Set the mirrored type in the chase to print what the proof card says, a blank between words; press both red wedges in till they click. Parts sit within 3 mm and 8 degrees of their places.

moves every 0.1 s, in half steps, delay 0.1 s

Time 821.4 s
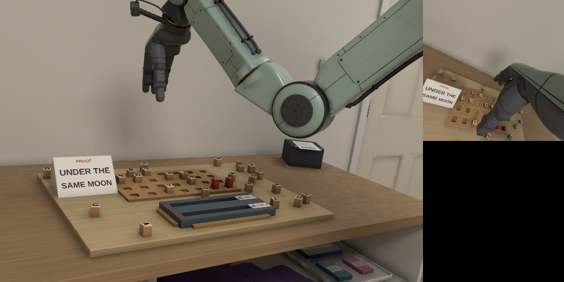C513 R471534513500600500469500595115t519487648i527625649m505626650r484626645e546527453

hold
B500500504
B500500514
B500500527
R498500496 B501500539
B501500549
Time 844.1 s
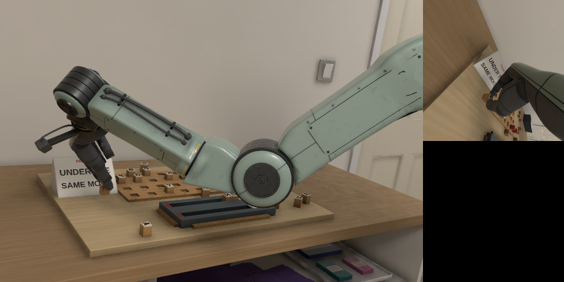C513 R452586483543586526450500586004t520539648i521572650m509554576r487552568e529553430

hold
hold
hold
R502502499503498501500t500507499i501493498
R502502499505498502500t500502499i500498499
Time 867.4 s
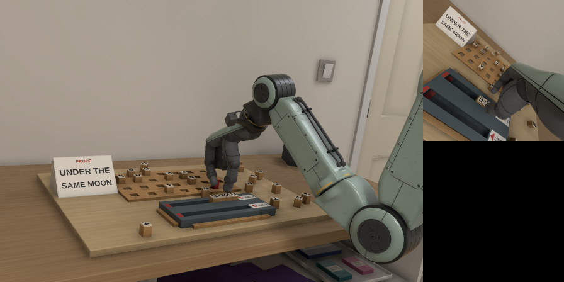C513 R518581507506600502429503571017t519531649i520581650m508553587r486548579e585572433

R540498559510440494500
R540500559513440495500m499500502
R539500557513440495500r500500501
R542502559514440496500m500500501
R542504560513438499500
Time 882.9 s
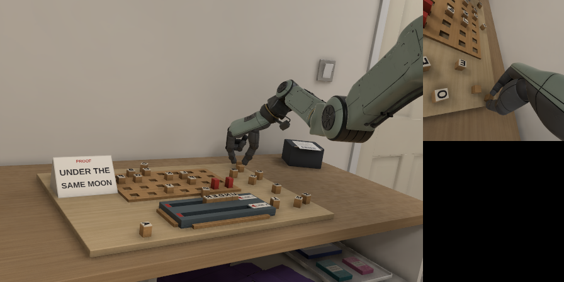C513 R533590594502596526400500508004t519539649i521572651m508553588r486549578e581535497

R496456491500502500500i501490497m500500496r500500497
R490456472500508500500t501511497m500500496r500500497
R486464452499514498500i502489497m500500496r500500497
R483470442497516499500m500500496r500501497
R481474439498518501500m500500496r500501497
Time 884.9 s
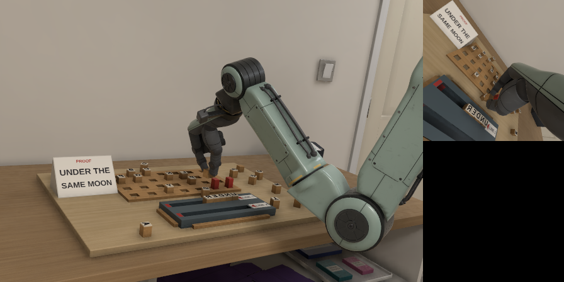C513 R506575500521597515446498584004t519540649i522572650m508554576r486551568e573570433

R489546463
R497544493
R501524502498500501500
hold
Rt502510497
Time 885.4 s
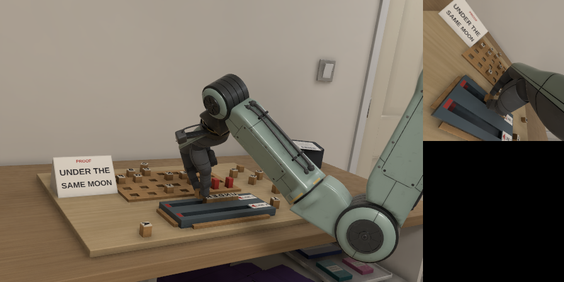C513 R504583493523596514452499588004t519540649i522572650m508554576r486551568e576571429

hold
hold
R503506501503500501500
R504514500504502500500
R502518499
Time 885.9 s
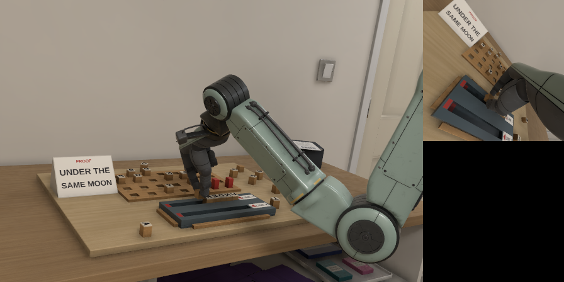C513 R504584493522596515452498588004t520540649i522572650m508554576r486551568e578571429

R500516500503500501500
R501510502
R503504501500500500500
hold
hold
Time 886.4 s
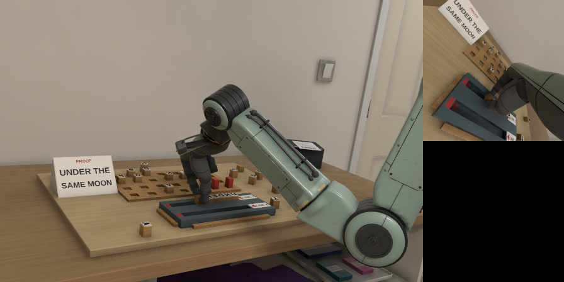C513 R505587493522596516452497588004t520540649i522572650m508554576r486551568e579572428

R501500502t502508498i501492498
R503502503t500503499i500497499
R505502502t500499500i500501500
R505502502
Rt500499500i500501500
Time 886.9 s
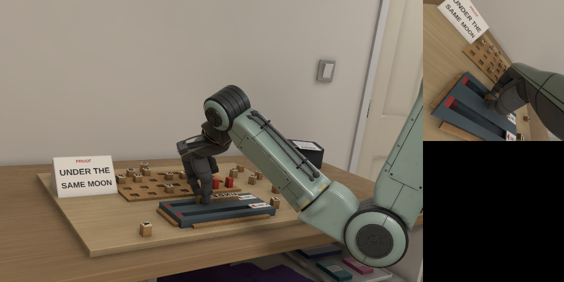C513 R505587494522596516452497588006t520539649i521574651m508554576r486551568e580572428

R500498500t500499500
Rt500497500i500503500
R500494500t500495500i499505500m500499503r500499503
R503478501500498500500t500497500i499504500m500498505r500498507
R508466503500492500500m500499509r500497508
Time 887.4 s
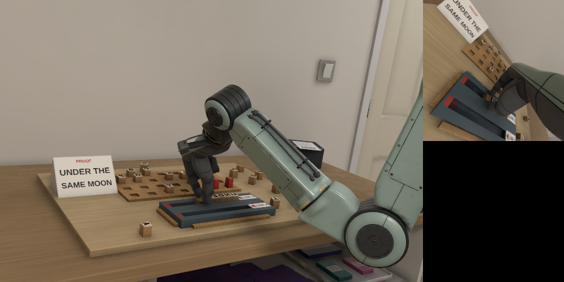C513 R506586494522596516452497588011t520535649i521578651m508553578r486551569e579572428

R531474513500472500500i500500499r500498508
R558490519497452499500m500501505
R570496523497444499500m500500503r500500503
R566498523498448501500m500500503
R559500521500452500500r500500501
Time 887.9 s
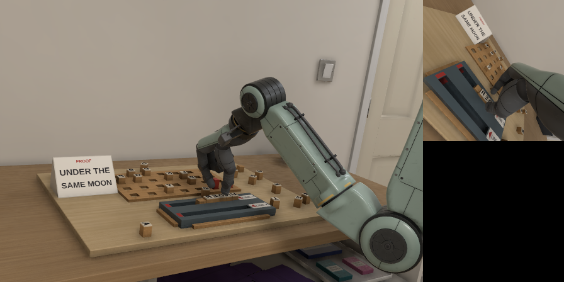C513 R519581499514597522421498561012t520534649i521578650m508552587r486548579e591574425

R556502520499452498500m500500502
R556500520499452498500
R556500520500452500500
R558500519500452500500
R559500523499450498500
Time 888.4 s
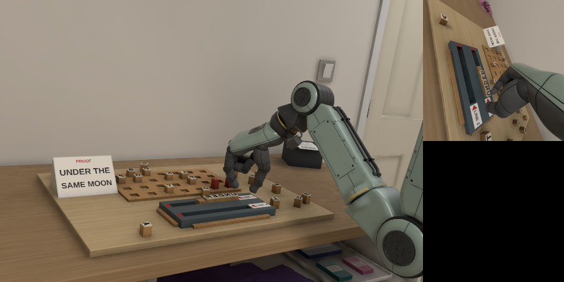C513 R533581504504596526403498524012t520534649i521578650m508552589r486548579e595574425

R563504526498446496500
R567506526498442496500
R559510523498450496500
R542514517498464496500
R523512508498480496500
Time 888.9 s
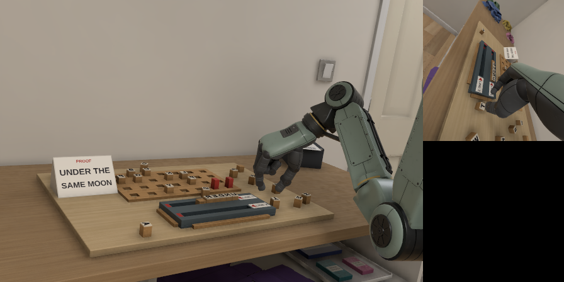C513 R549583510493596526403499477012t520534649i521578650m508552589r486548579e595572437

R507506501499492498500
hold
hold
R498512501
R499526503499500498500
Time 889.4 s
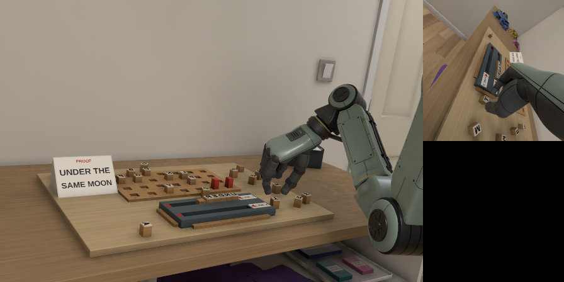C513 R550584511492596525404500470012t520534649i521578650m508552589r486548579e595572438

R498526501
R500516500
R500506500
hold
hold
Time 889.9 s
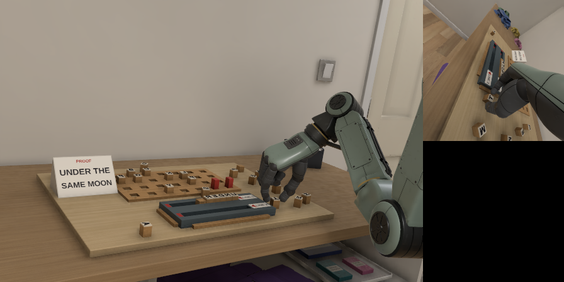C513 R550589511493597525404500470012t520534649i521578650m508552589r486548579e595573436

Rt500504500i500498500
Rt500505500i500497500
Rt500505500i500497500
Rt500505500i500496500
Rt500504500
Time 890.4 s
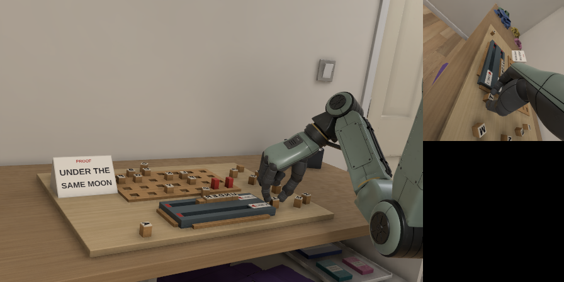C513 R550589511493597525404500470005t520540649i521575650m508552589r486548579e595573436

Rt499500500i500499500
Rt500503499i500498499r500500499
Rt500505498i500496499m500500497r500500497
Rt501506498i501495499m500500496r500500496
hold
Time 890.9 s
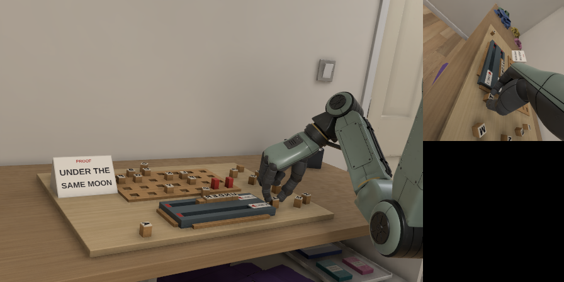C513 R550589511493597525404500470003t520541648i521574650m508552586r486548576e595573436

Rm500500496r500500497
Rm500500496r500501497
Rm500500496r500501497
R500486500500502500500t501508498i501492498m500500497r500501497
R499464503500508500500t501509497i501491497m500500497r500501497
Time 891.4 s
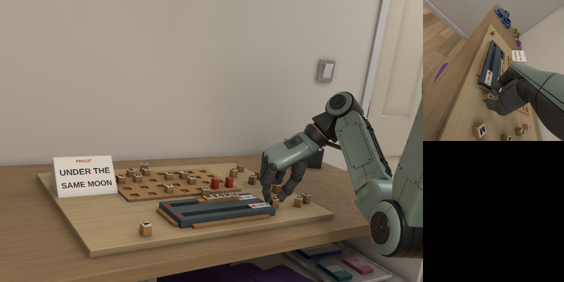C513 R550588511493597525404500471003t520541648i521574650m508553581r486549572e595573436

R495452513501528502500i501491497m500500497r500501497
R488454529500560504500m500500497r500501497
R484468539500580504500m500501497r500501498
R482486540500584506500r500501498
R482498540502582506500
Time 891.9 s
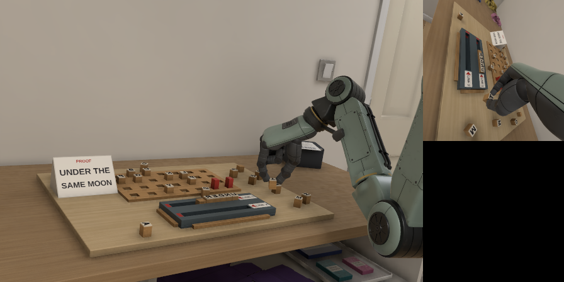C513 R548578519504597525403497526003t520541648i521574650m508554576r486551568e594573434

R484500539504580505500
R486500538506578504500
R486500538506576504500
R485500537505574502500
R485502537507572501500
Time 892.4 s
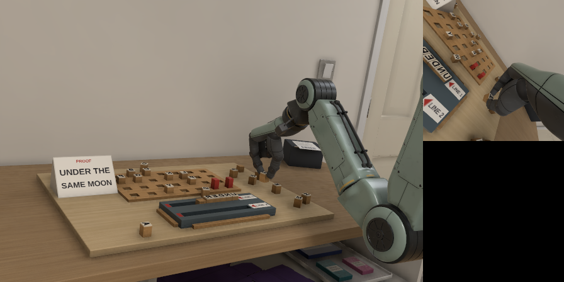C513 R544578530518597518451492587003t520541648i521574650m508554576r486551567e590573434

R486512538507574501500
R485526541506576500500
R487538531506562498500
R492548516504534498500
R498542505502514499500
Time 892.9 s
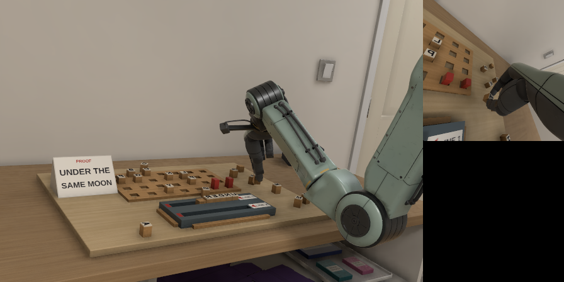C513 R541586537525596511499489599003t520541648i521574650m508554576r486551567e581570441

R502522499
hold
hold
hold
R499500503498498501500t501505499i501495499
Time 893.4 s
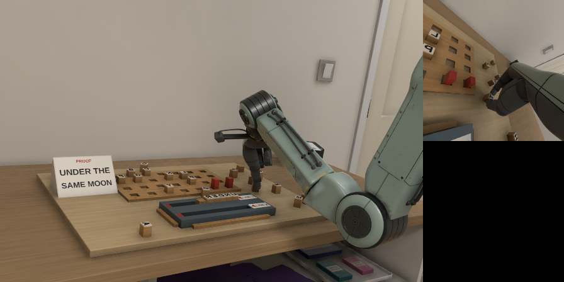C513 R541589537526596511501489599003t520541648i521574650m508554576r486551567e581570440

R501502502t499500500i500499500
Rt500499500i500501500
R500504500
R498500501t501499500i500501500
R500498500i500501500
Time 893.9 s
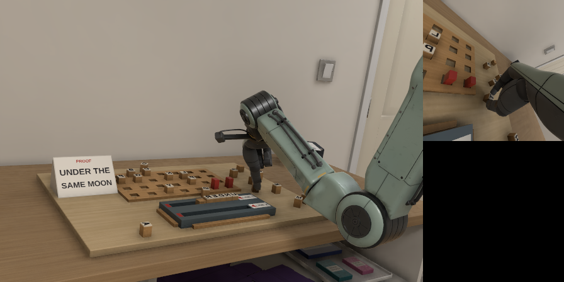C513 R541590538525596510500489599006t520539648i521575650m508554576r486551567e581570440

R500496500t500495500i499505500m500500501r500500501
R500494500499498503500t500493500i499505500m500499506r500498506
R500476500499492503500m500499505r500499506
R502462499499484503500m499499509r500499506
R503468501495464504500r500499506
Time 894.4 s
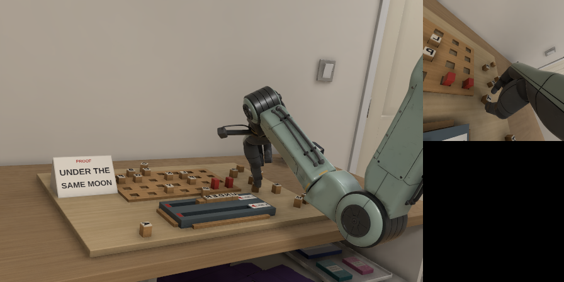C513 R541585538523597511494490599015t520533648i520581650m508552582r486550573e581570441

R504480500492444508500t500499500m500500506r500499506
R504486500493436509500r500499504
R504494500493434509500m500500503
R503498501492434508500r500500501
R502500504490434506500
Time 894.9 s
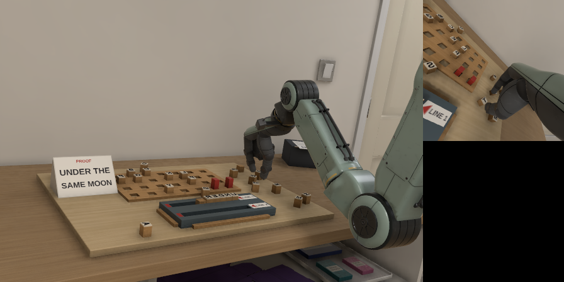C513 R541581538508599514436494576015t520532648i520581650m508552589r486548580e588571442

R502500504487432505500m500501500
R503502503487428505500m500501500
R502502504486422502500
R502504506485416500500
R500508504485430500500
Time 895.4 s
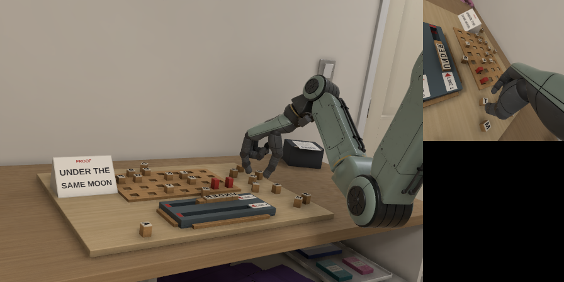C513 R541582538500600505403499522016t520532648i520581650m508553589r486549580e589565460

R499514503488454498500
R500512500495476498500
R502504499498492501500
hold
R500500500
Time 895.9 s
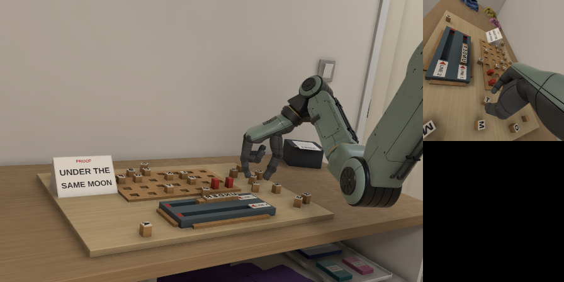C513 R541584539499600500400499500016t520532648i520581650m508553589r486549580e588562467

R500502500
R499514498499500498500t499503500i500496500
R499526498t500504500
R497526499500502500500i501495500
R498518501t500503500i501495500
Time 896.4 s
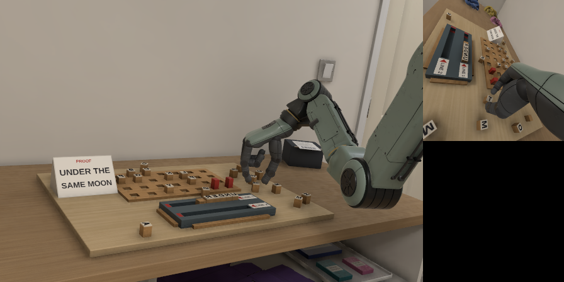C513 R541588538500600500400500501011t520535648i521577650m508553589r486549580e588562466

R500508500t500503500i501495500
Ri500495500
R500500500t500503500i500495500
Rt500499500i500499500
R500498500t500503500i501497499m500500499r500500499
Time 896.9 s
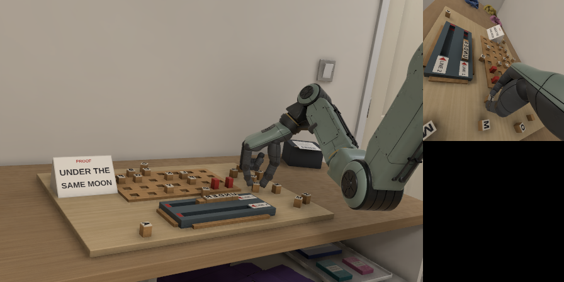C513 R541589538500600500400500501006t520537649i521572651m508553589r486549580e588563465

R497480497500502500500t500507498i501493497m500500496r500500496
R492458490500506500500t501510497i501491497
R470452465500522500500m500500496r500500496
R445458436499540498500t501510498i501491498m500500496r500500497
R431472416499550498500t501509498m500500496r500500497
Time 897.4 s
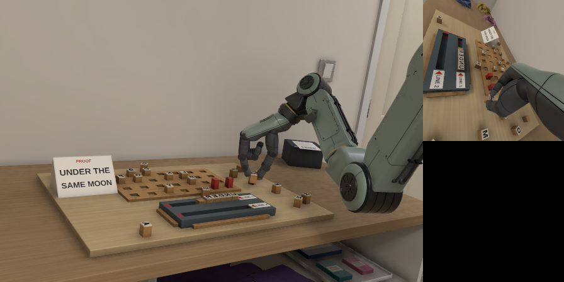C513 R533579529501600500403501523004t520539648i521571650m508553583r486549574e586565459

R425488412500552500500m500500496r500501497
R428498415500552500500m500500496r500501497
R434500424500548500500
R438500428501544502500m500500497r500501497
R441502431499544503500m500500497r500501497
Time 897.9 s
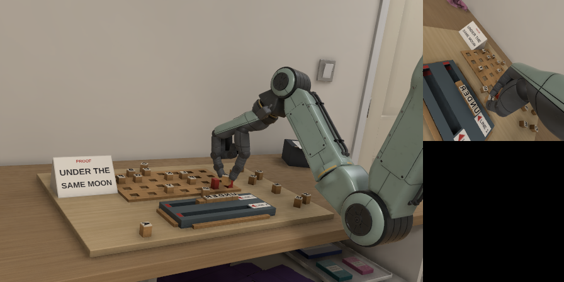C513 R516578509501600500420501561004t520539648i521571650m508553579r486550570e584571439

R444504432499542503500
R442504433500540500500m500501498r500501498
R449508441500536500500
R459516454498528501500
R475518471498518501500
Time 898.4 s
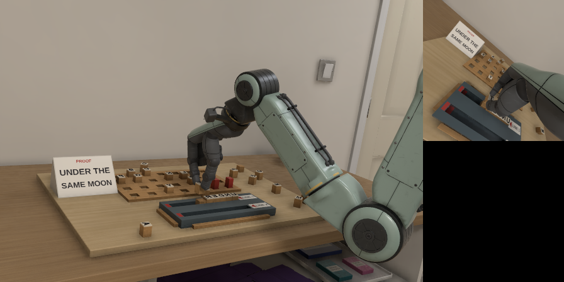C513 R501581492500600499448501585005t520539648i521571650m508554576r486551567e581572431

R491508489
R499500498500502500500
hold
hold
R501510502501502502500
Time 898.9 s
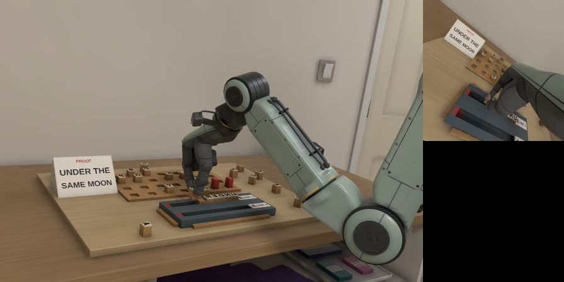C513 R500582491500600500450500587005t520539648i521571650m508554576r486551567e580572430

R503518503503506503500
R503518501503504503500
R502516499
R500510500
hold
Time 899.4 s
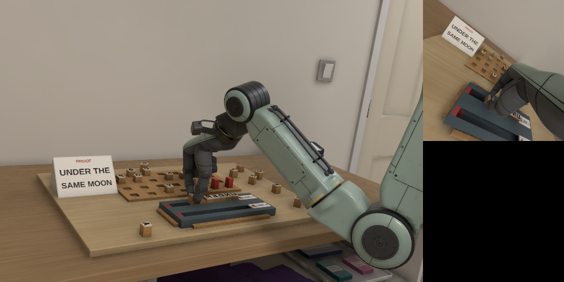C513 R501586491498600501452498588005t520539648i521571650m508554576r486551567e584573428

hold
hold
hold
R503506501t501507498i501493497
R505510502t500502499i500498499
R505508502t500499500i500501500
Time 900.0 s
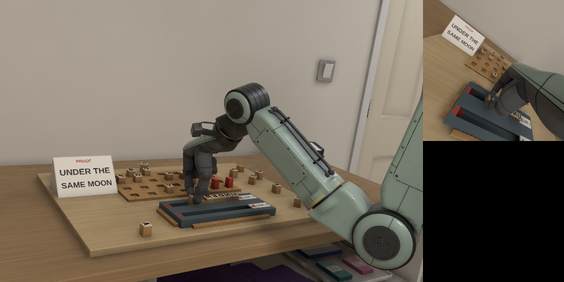C513 R501587492498600501452498588006t519538648i521571650m508554576r486551567e584573428

R503504503
Rt500499500i500501500
R500498500t500499500i500501500
R500496500t500497500i499503500
R503494501500502500500t500494500i499508500m500499503r500499504
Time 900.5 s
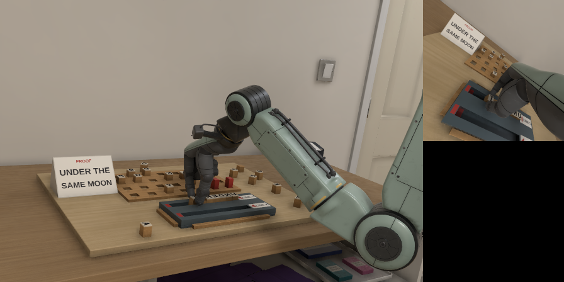C513 R502587492498600501452498588010t519535648i521574650m508554576r486551567e585573428

R514482507498508501500m500500505r500499506
R530470516499518503500t500497500m500499509r500499506
R565474531498536505500m500500506r500499507
R599486545495554509500t500501500m500501505r500499506
R617494553496564510500m500500503r500499505
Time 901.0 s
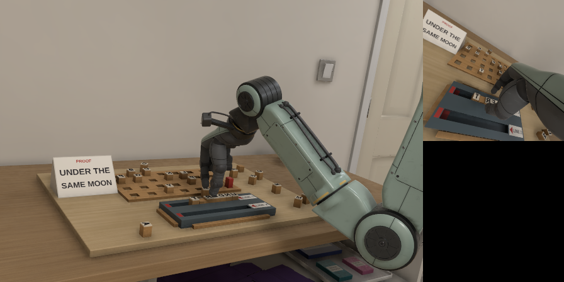C513 R515582498494600500477499597017t519531648i520581650m508553585r486549577e587573427

R621498556498566512500m499500503
R621502556500568511500r500499501
R620502554502568510500m500500502
R620502554503568507500m500500502
R618500555505568507500
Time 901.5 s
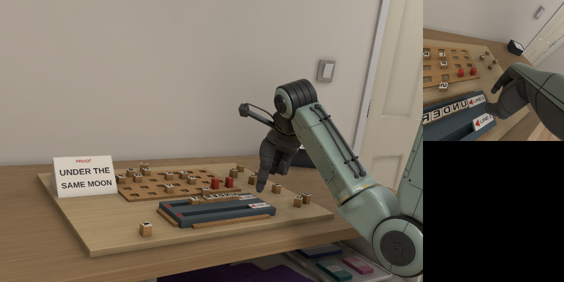C513 R548581514484598506539500592016t519532648i520581650m508553588r486548579e594574425

R617502553506568508500m500499501
R609506550508564508500
R583512537506548504500
R553516523504530500500
R524512512504516498500
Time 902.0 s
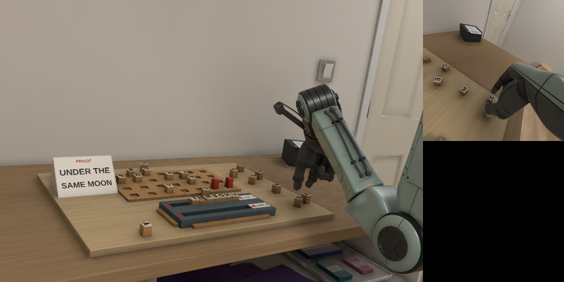C513 R572584525483597519578501563016t519532648i520581650m508552589r486548579e595574426

hold
hold
R500500500
R501502502t500501500i500497500
R501514502t500504500i500494500
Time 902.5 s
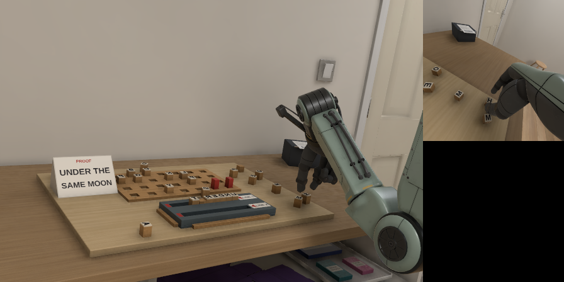C513 R573584526484597520579500561015t519532648i520580650m508552589r486548579e595574426

R500524500500498500500
R502522499t500504501i501494500
R502516499t500503500i501494500
Rt500504500i501494500
R500502500t500505500i501494500
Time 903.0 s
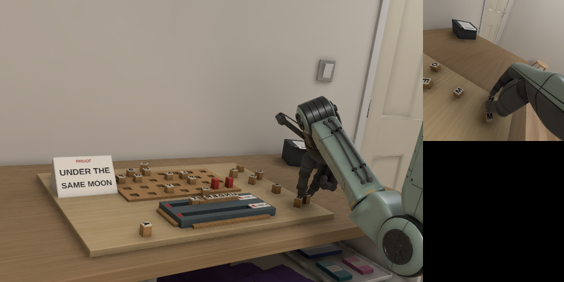C513 R574589526484597520579500562006t520537649i521572651m508552589r486548579e596574424

Rt500502499i500497499
Rt501505499i501494498m500500497r500501497
R498498501t501507498i501493497m500500496r500500496
R496480500500498500500t501510497i501491497
R489458494500494500500t501511497i501491497m500500496r500500497
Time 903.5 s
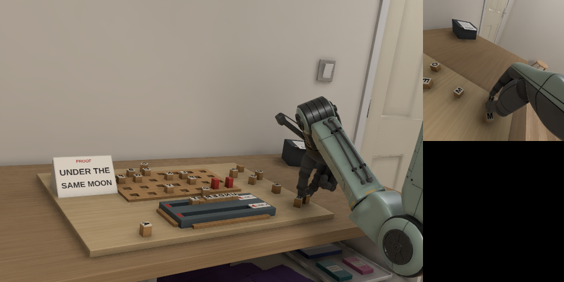C513 R573587526484597520578500562004t520538649i522570650m508552586r486548576e596574425

R461448479500478500500t501511497i502490497m500500496r500500497
R430452466500462500500m500500496r500500497
R408466456500450500500m500500496r500501497
R396480452500444500500m500500496r500501497
R393490451498444501500
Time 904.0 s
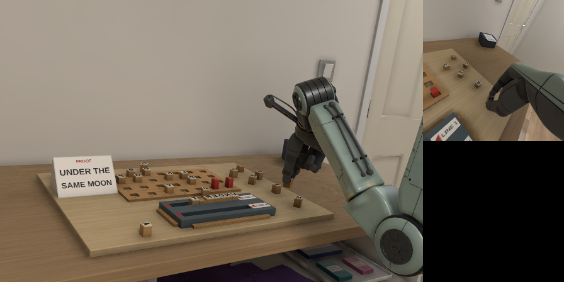C513 R551576515478597513547499588004t519538648i522570650m508552579r486549571e595574424

R393492451499442503500m500501497r500501497
R393492451499442503500
R392492449499442503500
R392492449499442503500m500501499r500502499
R393492451499442503500
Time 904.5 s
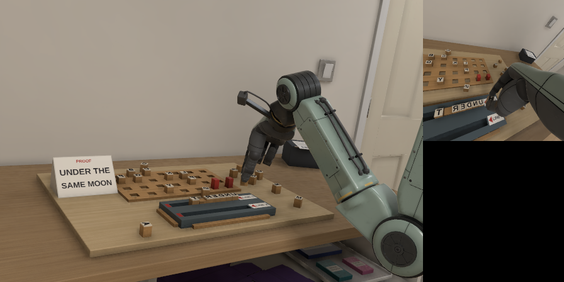C513 R524574502475597500500500600005t519538648i522570650m508554576r486551568e592574425

R391492452497442503500
R393496451497444503500
R407508459499452503500
R428524467499462503500
R460540482499478503500
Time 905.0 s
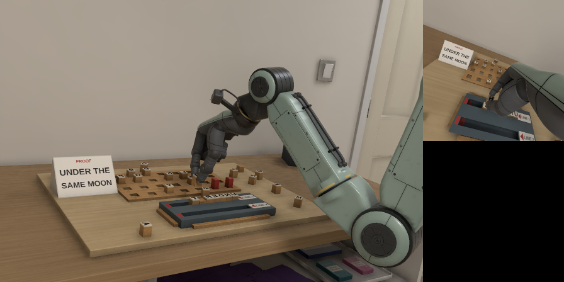C513 R499576490477597488455500589005t519538648i522570650m508554576r486552568e584573430

R487544495
R500530500
hold
hold
R500500500500500500500
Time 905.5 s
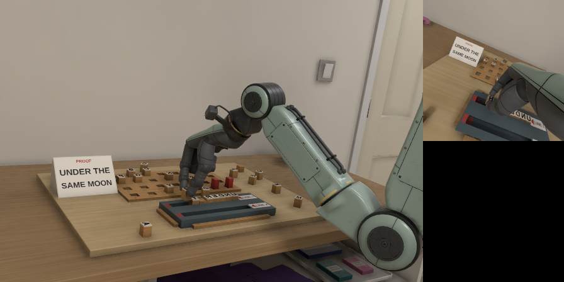C513 R497582489477596487452500588005t519538648i522570650m508554576r486552568e587573428

hold
R502508499501504497500t503511497
R503514501501506497500
R500518500501504497500
R500516500
R500510500
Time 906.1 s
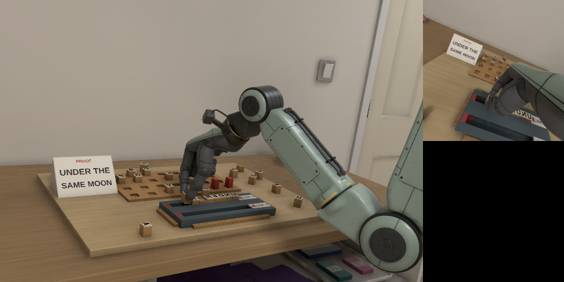C513 R497585489478597488455501589005t521538648i522570650m508554576r486552568e588573427

hold
hold
hold
R503506501t500505499i500495499
R505510502t499500500i500499500
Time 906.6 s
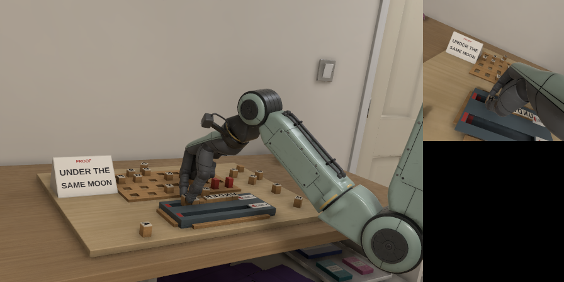C513 R498586489478597488455501589005t521538648i522571651m508554576r486552568e588573427

R506508504t500499500i500501500
R503504503
Rt501499500
R500498500i500501500
Rt500495500i499505500m500500501r500500501
